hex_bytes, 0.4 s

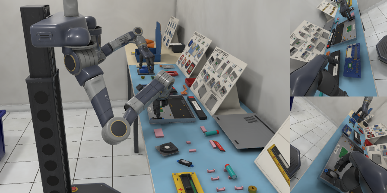R 57 578 1278, 1 100 4, -7 -4 100, 22, tips 15 28 124, 24 65 126, 7 65 125, -10 41 61, -22 40 55. L 0 506 1802, 0 100 0, -58 0 81, 96, tips 15 9 124, 23 -103 125, 7 -103 125, -10 -41 66, -22 -39 59. Base. Camera 620, 0 36 93, 100 0 0

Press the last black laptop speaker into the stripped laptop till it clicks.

7337EA7C286682F7F6C588008008008008008008008008008027F78248097F78187FC7FF802800800800000800800800800800800800800800800800800800800800800800800
